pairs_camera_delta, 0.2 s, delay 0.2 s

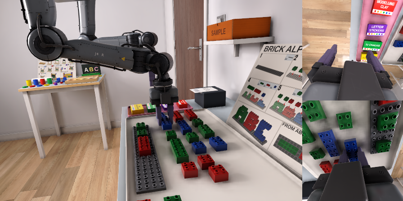R 51 74 691, 8 96 28, -99 11 -9, 30. L 7 -96 974, 7 96 28, 0 28 -96, 94. Base. Camera 1062, -7 -96 -28

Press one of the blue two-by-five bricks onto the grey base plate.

R: position x=-18 y=-3 z=-73 rotation rx=+0.0 ry=+0.0 rz=+0.2 grip=-14 | L: position x=+0 y=+0 z=-1 | base forward=+0 left=+0 turn_left=+0.0
